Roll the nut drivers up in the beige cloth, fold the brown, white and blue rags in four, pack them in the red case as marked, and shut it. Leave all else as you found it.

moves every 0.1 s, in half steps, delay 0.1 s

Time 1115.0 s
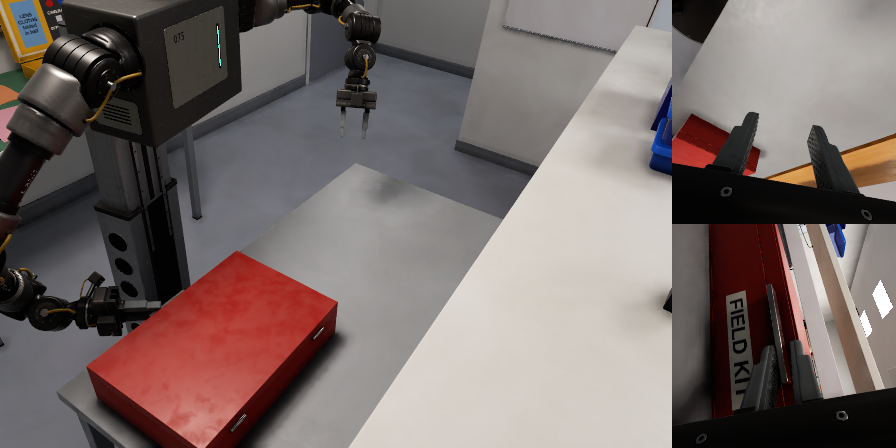C537 R417715447598505517506400496014e350653414 L522673582498591459600501498049e502598666

hold
hold
R498500501 L500500500500500500506
Re491498504 L500500500500500500511
R496500501
R496498501 L500500500500500500510
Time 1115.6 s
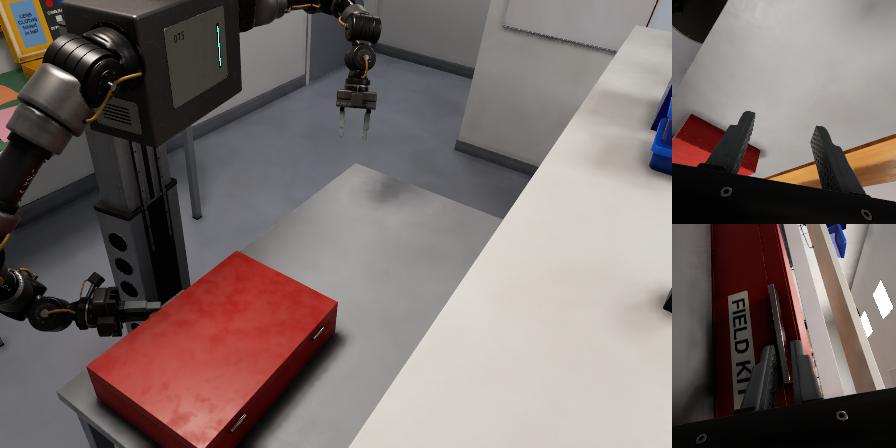C537 R416715447598506517506400496014e350653414 L522674582498591459600501498060e502598666

R496500500e487496505
R496500500e483496507 L500500500500500500505
R494500500e485496506
R492500501e489498504 L498498501500500500505
R493498499e488496503
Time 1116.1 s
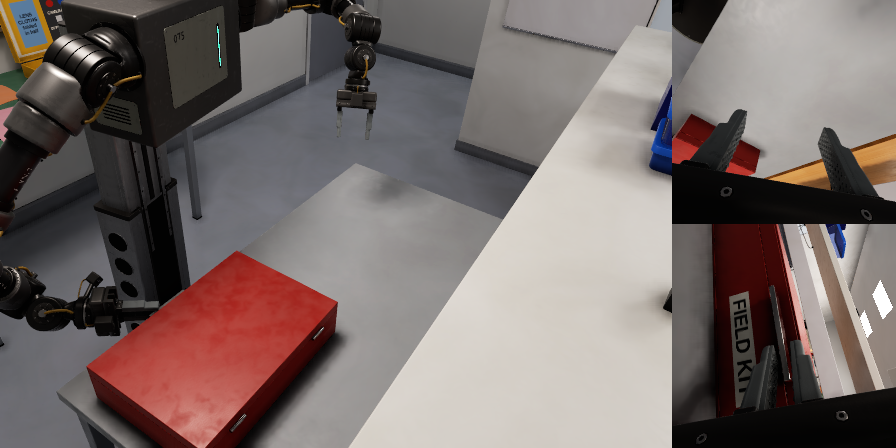C537 R415715447598506518506400496014e347652416 L522674582498591459600501498075e502598666

R493498499e487496505 L500500500500500500505
R491500499e488496507
R491500499e488498507 L500500500500500500505
R491500499e487498505 L500500500
R491498499e487496505 L500500500500500500505
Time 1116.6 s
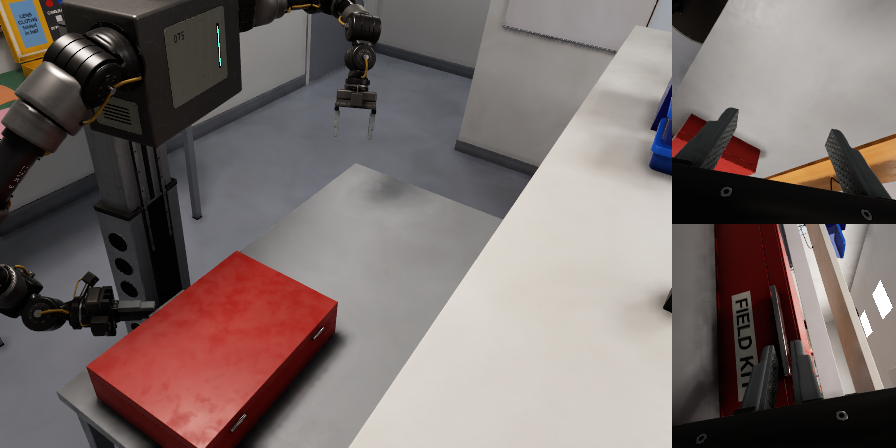C537 R413715447598505517506400496014e344651417 L522674582498591459600501498085e502598666

R488498498e487496505
R490500497e488496507 L500500500500500500505
R490500497e488496507
R488498498e486496508 L500500500500500500505
R488500498e486496508
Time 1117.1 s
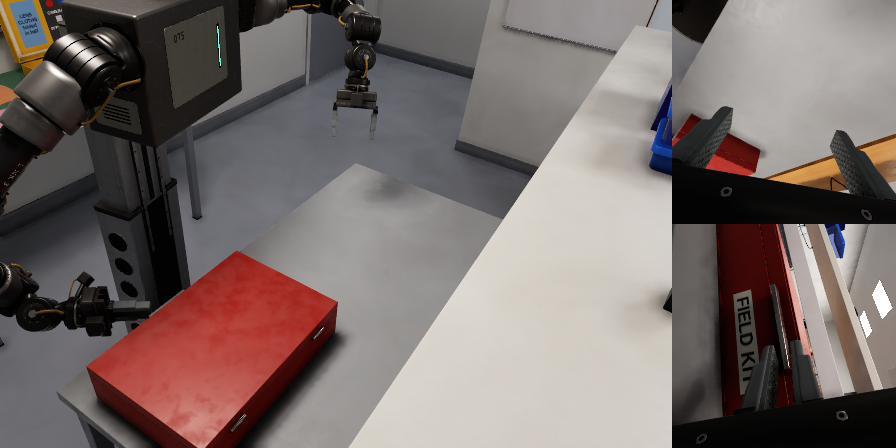C537 R411715447598505517506400496014e340650418 L522674582498591459600501498095e502598666

R488500496e488496507 L500500500500500500505
R488498496e489496504
R488498496e489496504 L500498500500500500505
R490498496e486496508
R489498494501500502504e485492506
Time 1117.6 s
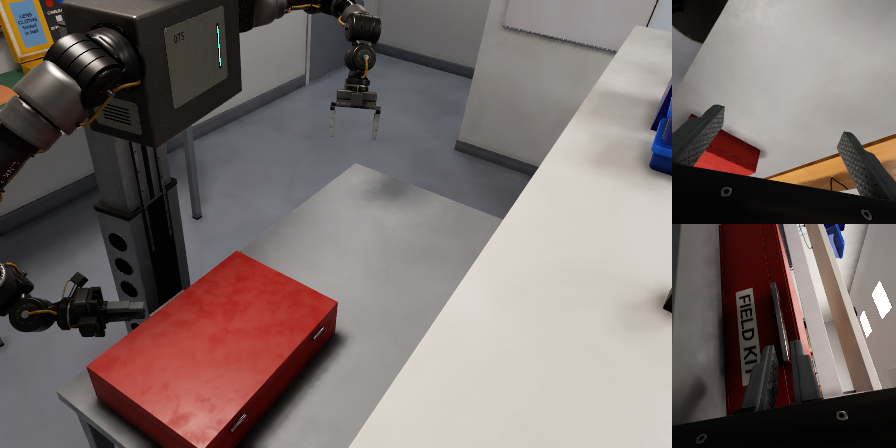C537 R408715446598506517506400497014e337649420 L522673582498591459600501498110e502598666

R484494493506500509500e488478487
R480488488510500515508
R476476484512498519500
R474464478514498520504
R471454475514498520500
